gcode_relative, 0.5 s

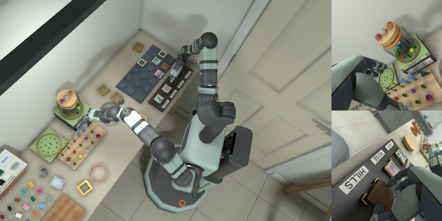R 267 -452 34, 0 0 -100, 31 95 0, 26, tips 13 12 91, 14 65 92, 5 38 54, -8 35 49. L 561 37 267, 0 0 -100, -100 0 0, 81, tips 13 10 103, 18 -89 104, 3 -89 105, -11 -90 102. Base. Camera 278 449 1526, -1 -41 -91, -95 -28 14

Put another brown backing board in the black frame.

T1 G91 G1 X-0.5 Y-0.1 Z-10.3 A-0.2 B0.4 C0.0 S11.1
